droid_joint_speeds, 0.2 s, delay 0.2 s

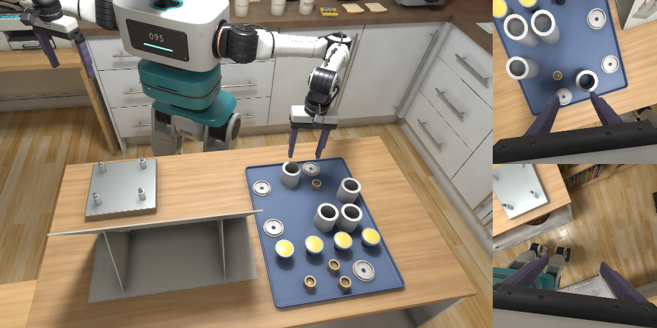R joints 111 69 -71 136 -56 109 -106, 259 -259 232, 0 0 -100, 0 -100 0, 128. L joints 101 125 -89 127 91 -99 24, 199 514 100, 5 0 -100, 36 -93 1, 75. Torso joints 363. Base. Camera 928 561 837, -63 -20 -75, -35 93 5

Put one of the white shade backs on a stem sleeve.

[0.00, 0.01, 0.00, 0.00, 0.00, 0.00, 0.00, 0.00, -0.02, 0.06, -0.04, -0.09, -0.03, 0.03, -0.13, 0.41, -0.001, 0.000, 0.000, 0.00]
